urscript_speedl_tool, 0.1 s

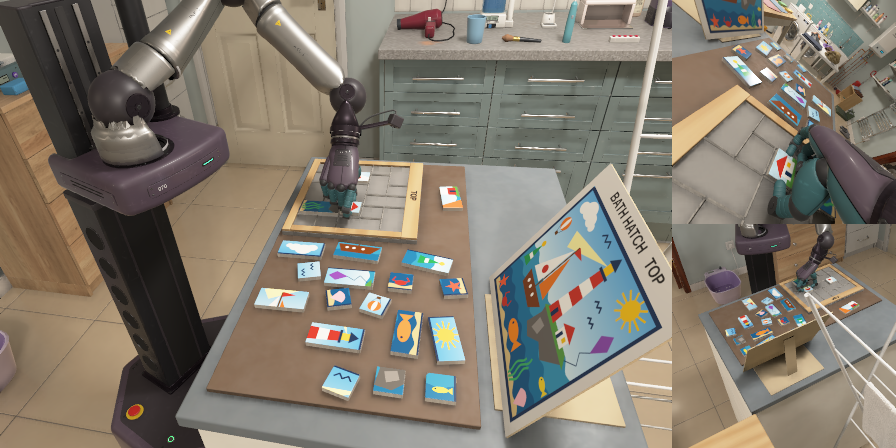R -1 559 824, 0 100 0, -19 0 -98, 23, tips 17 21 107, 17 72 108, 6 45 63, -10 43 56, -22 42 51. Camera 579, -3 58 81, 100 5 0

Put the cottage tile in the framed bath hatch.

speedl(in_tool([0.003, 0.000, -0.003, 0.00, 0.00, 0.00]), a=5)
rq_move(235)
set_thumb([0.001, -0.036, 0.005])
set_index([-0.004, 0.040, 0.013])
set_middle([0.000, 0.000, 0.000])
set_ring([0.000, 0.000, 0.000])
set_little([0.000, 0.000, 0.000])
